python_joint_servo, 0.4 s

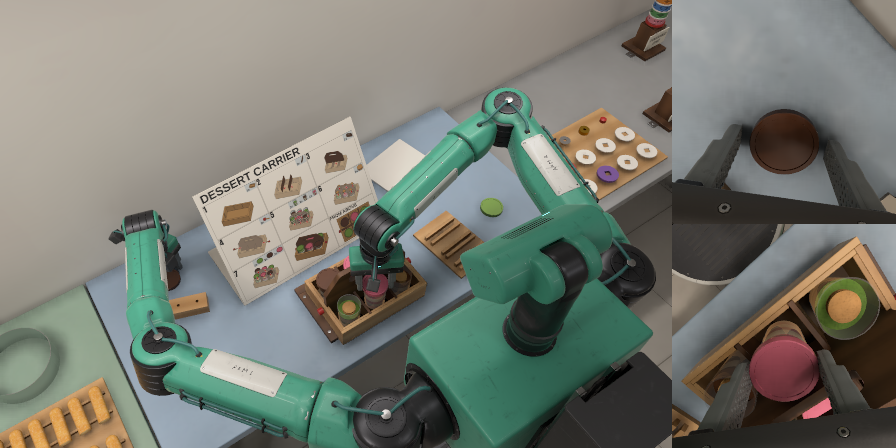R joints 98 14 -98 117 -86 81 -50, 410 36 108, 0 0 -100, 48 88 0, 58. L joints 87 40 -102 56 -84 77 -134, 747 418 15, 1 -1 -100, 51 -86 1, 73. Torso joints 564. Base. Camera -158 456 1280, 52 -30 -80, -53 -84 -3
right.servo_j([1.708, 0.243, -1.715, 2.036, -1.509, 1.417, -0.866])
right.gripper.move(0.058)
left.servo_j([1.524, 0.706, -1.779, 0.983, -1.467, 1.339, -2.339])
left.gripper.move(0.073)
torso.move(0.564)
base.move(0.000, 0.000, 0.000)

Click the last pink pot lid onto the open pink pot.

right.servo_j([1.689, 0.241, -1.734, 2.040, -1.544, 1.402, -0.856])
right.gripper.move(0.048)
